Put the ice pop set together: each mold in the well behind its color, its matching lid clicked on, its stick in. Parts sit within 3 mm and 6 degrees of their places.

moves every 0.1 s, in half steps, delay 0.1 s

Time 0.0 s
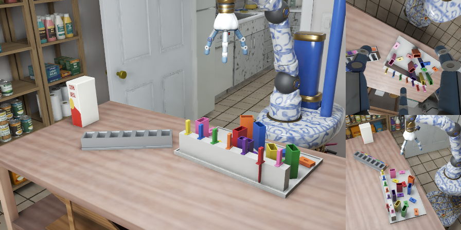C522 R544573581500600499577500436142t500418647i571541647m429541647e601544630

hold
R500494500
R500480500e500482500
R500464500e500464500
R500452500e500454500
R500454500e500456500
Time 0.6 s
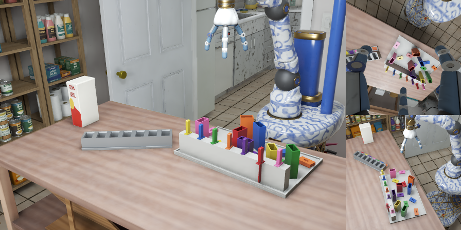C522 R545568581500600499577500436142t500418647i571541647m429541647e601540629

R500462500e503456502
R500478500e503470502
hold
R500500500
hold
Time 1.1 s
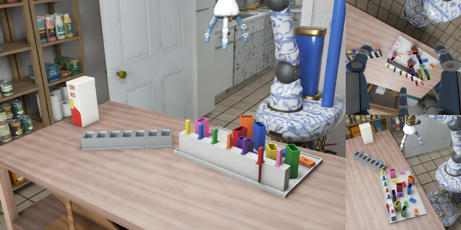C522 R545561581500600499577500436142t500418647i571541647m429541647e601532629

hold
hold
B502497500
B507490501
B513480503
B519470504
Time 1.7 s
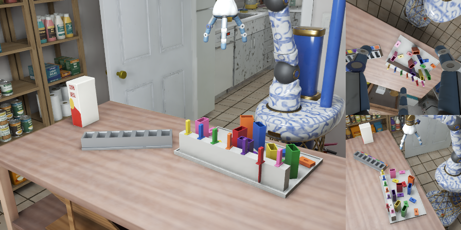C522 R542561581499600499577500436142t500418647i571541647m429541647e599532630

B524462505
B529455506
B533449507
B536445507
B537443508
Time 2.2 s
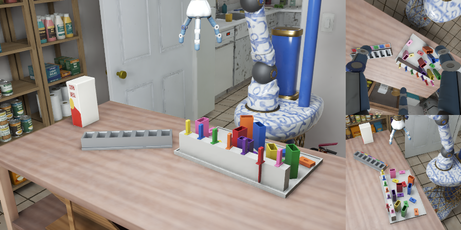C522 R517561583499600499578500438142t500418647i571541647m429541647e576532632

B538442508
B537442508
B535445507
B532450506
B529456506
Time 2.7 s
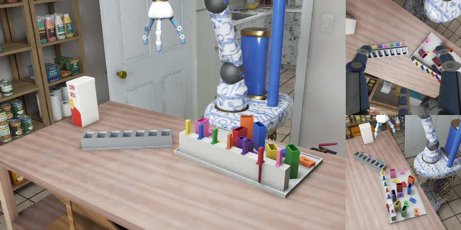C522 R484561584500600499580500440142t500418647i571541647m429541647e541532634

B524463505
B518471504
B512480502
B506490501
hold
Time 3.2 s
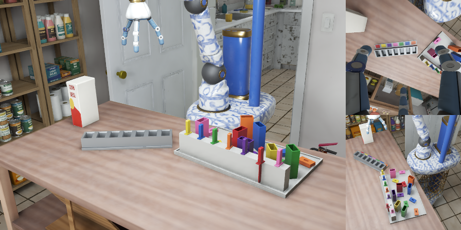C522 R466561584500600499581500441142t500418647i571541647m429541647e521532635

hold
hold
hold
hold
hold
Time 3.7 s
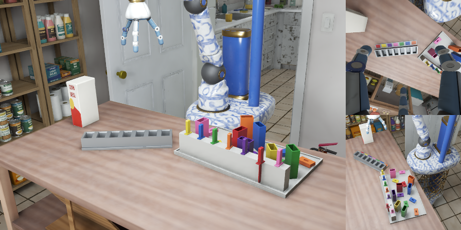C522 R467561584500600499581500441142t500418647i571541647m429541647e520532635

R508504498500498500500t500504500i497498500m503498500
R519510496500496500500t500509500i492495500m508495500
R530516493500496500500t500512500i490494500m510494500
R539520491500494500500t500510500i491495500m509495500
R544524490500492500500t500508500i491495500m509495500
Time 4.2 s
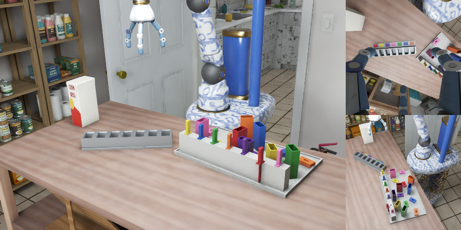C522 R471564583500600499582500443127t500428647i562536647m438536647e523531637

R550526489500492500500t500506500i491495500m509495500
R555528487500490500500t500505500i491495500m509495500
R556528486500490500500t500506500i491495500m509495500
R555528487500490500500t500507500i491495500m509495500
R555530487500490500500t500507500i490495500m510495500
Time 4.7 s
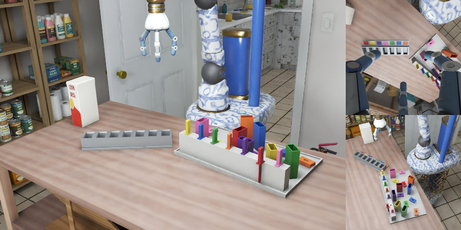C522 R485571579499600500587501450101t500438647i549528647m451528647e531529642

R555530487499492497500t500508500i490495500m510495500
R553528486499492497500t500508500i490494500m510494500
R553528486500490500500t500508500i490494500m510494500
R555530487500490500500t500508500i490493500m510494500
R555530487500490500500t500509500i489493500m511493500
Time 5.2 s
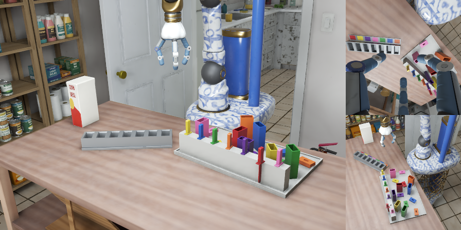C522 R499579576499600500591501458072t500450647i535521647m465521647e536528647

R555530487500490500500t500512500i495497500m505497500
R555528487500490500500t500512500i495497500m505497500
R556528486499490497500t500513499
R555530485499492497500t500507498i489494496m511493496
R553530486500492500500t500502500i499500500m501499500
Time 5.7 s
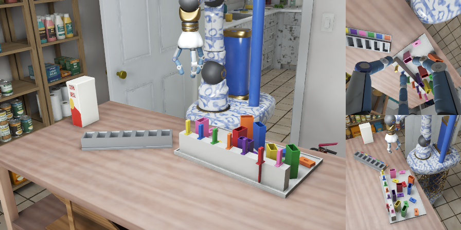C522 R514587572500600500594500466047t500467647i526515647m473515647e539527649

R555528487500490500500t500503500i496498499m504498499
R555528487500490500500t500510497i491495496m509495496
R553530486498490499500t500502500i503501500m497502500
R553530486498490499500
R555530487501490498500
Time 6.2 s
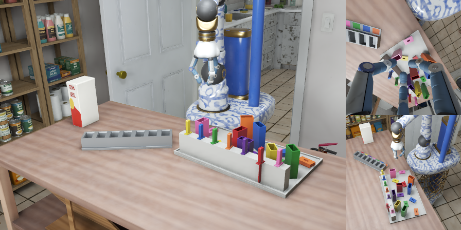C522 R528595569499600500597500474032t500474645i520511644m480511644e541527649

R555530487501490498500
R553530486500492500500i501501501m499501501
R555530487498490499500
R555530487498490499500
R553532486500490500500
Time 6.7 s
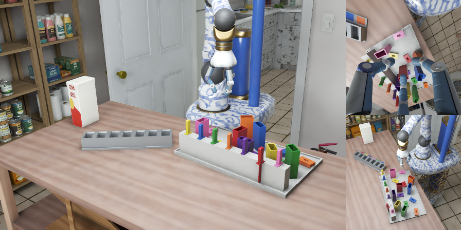C522 R542603566500600500598500483043t500471646i526515647m474515647e541528646

R552534488500492500500
R551534487501492498500
R548534488499492497500
R544534490498492499500
R535534494500494500500
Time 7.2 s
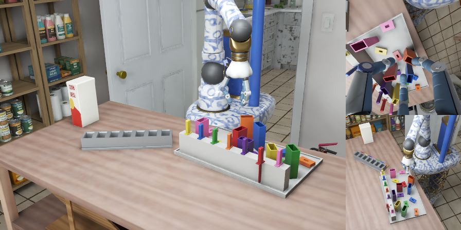C522 R555612562500600500599500490043t500471646i526515647m474515647e540529639

R525530494500496500500
R512526496
R504518500
R502510501
hold
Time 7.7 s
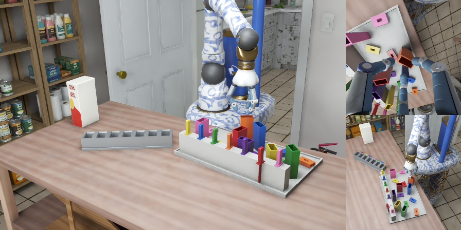C522 R560619561500600500600500492043t500471646i526515647m474515647e539530635

hold
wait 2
R500512500500498500500
R501526498
R503532499498498499500
R503530499
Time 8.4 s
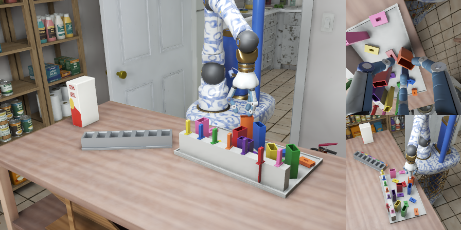C522 R560622561500600500600500493043t500471646i526515647m474515647e539530633

R502526501
R500524500
R500514500
hold
hold
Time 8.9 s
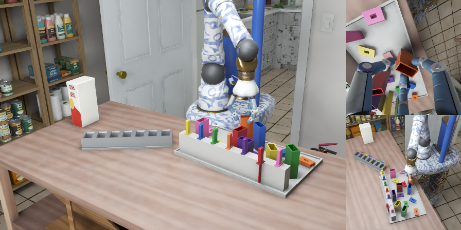C522 R561628561500600499600499494043t500471646i526515647m474515647e538531631

Rt500502500i497499500m502498500
Rt500504500i495498500m504497500
Rt500504500m504497500
Rt500504500i496497500m505498500
Rt500504500i496497500m505498500
Rt500504500i496497500m505498500
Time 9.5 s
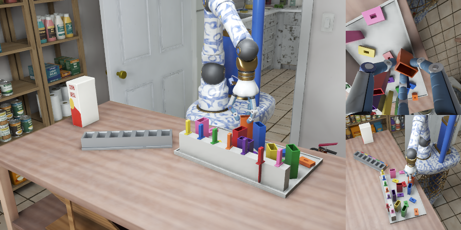C522 R561628561500600499600500494035t500474646i522513647m478512647e538531631

Rt500504500i495497500m505497500
Rt500502499i496498498m503498498
Rt500505498i491495496m508495496
Rt500510496i487493493m513492493
Rt500510496i486492493m514492493
